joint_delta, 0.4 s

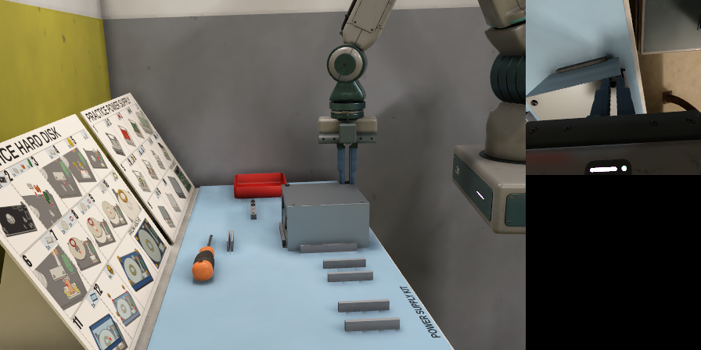R joints -28 23 -19 134 19 25 82, 410 66 109, 0 1 -100, -100 -1 0, 8. Torso joints 548. Base. Camera 422 1097 369, 15 -96 -24, -99 -14 -3

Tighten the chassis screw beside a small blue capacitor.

R381523363499615526917492 B500500500
